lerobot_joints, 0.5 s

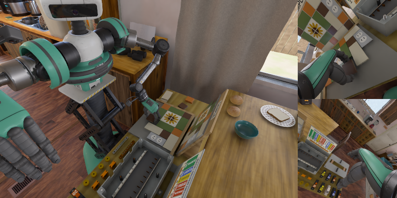R joints -5 94 48 103 93 -91 16, 408 -435 1291, 0 -1 -100, 100 0 0, 96, tips 15 -12 123, 21 106 124, 4 106 125, -13 107 122, -28 104 102. L joints 72 43 -110 126 19 -82 97, 363 101 843, 0 11 -99, -100 -1 0, 47, tips 15 -16 124, 24 -77 125, 6 -78 125, -10 -42 56, -22 -42 51. Torso joints 322. Base. Camera 680 -458 1556, -39 64 -66, 85 53 2
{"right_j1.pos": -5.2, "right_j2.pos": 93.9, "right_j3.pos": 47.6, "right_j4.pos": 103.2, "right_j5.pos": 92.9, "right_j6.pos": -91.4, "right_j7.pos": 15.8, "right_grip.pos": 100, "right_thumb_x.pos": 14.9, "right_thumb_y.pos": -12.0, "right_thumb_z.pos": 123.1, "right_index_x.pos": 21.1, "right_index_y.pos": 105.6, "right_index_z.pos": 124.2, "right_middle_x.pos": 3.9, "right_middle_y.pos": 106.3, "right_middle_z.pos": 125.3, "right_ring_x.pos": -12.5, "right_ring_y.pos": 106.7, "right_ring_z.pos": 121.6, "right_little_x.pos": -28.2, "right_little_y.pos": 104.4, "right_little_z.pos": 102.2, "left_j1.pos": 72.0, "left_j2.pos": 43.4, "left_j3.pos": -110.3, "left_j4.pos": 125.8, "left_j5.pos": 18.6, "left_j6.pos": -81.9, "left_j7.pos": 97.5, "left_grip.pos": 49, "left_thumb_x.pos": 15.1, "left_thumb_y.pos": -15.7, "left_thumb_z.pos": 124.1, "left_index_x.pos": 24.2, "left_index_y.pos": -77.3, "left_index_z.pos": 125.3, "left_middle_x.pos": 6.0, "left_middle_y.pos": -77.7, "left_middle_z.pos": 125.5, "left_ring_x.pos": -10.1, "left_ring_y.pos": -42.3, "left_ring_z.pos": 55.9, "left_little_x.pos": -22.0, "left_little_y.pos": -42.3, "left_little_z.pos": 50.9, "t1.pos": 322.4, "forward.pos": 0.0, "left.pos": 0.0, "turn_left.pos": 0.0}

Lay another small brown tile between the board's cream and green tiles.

{"right_j1.pos": -5.2, "right_j2.pos": 93.9, "right_j3.pos": 47.6, "right_j4.pos": 103.2, "right_j5.pos": 92.9, "right_j6.pos": -91.4, "right_j7.pos": 15.8, "right_grip.pos": 100, "right_thumb_x.pos": 14.9, "right_thumb_y.pos": -12.0, "right_thumb_z.pos": 123.1, "right_index_x.pos": 21.1, "right_index_y.pos": 105.6, "right_index_z.pos": 124.3, "right_middle_x.pos": 3.9, "right_middle_y.pos": 106.3, "right_middle_z.pos": 125.3, "right_ring_x.pos": -12.6, "right_ring_y.pos": 106.7, "right_ring_z.pos": 121.6, "right_little_x.pos": -28.2, "right_little_y.pos": 104.3, "right_little_z.pos": 102.2, "left_j1.pos": 70.4, "left_j2.pos": 43.3, "left_j3.pos": -110.4, "left_j4.pos": 124.4, "left_j5.pos": 16.7, "left_j6.pos": -80.0, "left_j7.pos": 99.0, "left_grip.pos": 34, "left_thumb_x.pos": 16.4, "left_thumb_y.pos": -28.3, "left_thumb_z.pos": 122.4, "left_index_x.pos": 23.0, "left_index_y.pos": -71.3, "left_index_z.pos": 124.6, "left_middle_x.pos": 5.8, "left_middle_y.pos": -71.1, "left_middle_z.pos": 124.2, "left_ring_x.pos": -10.2, "left_ring_y.pos": -42.5, "left_ring_z.pos": 55.8, "left_little_x.pos": -21.5, "left_little_y.pos": -41.9, "left_little_z.pos": 51.1, "t1.pos": 322.4, "forward.pos": 0.0, "left.pos": 0.0, "turn_left.pos": 0.0}
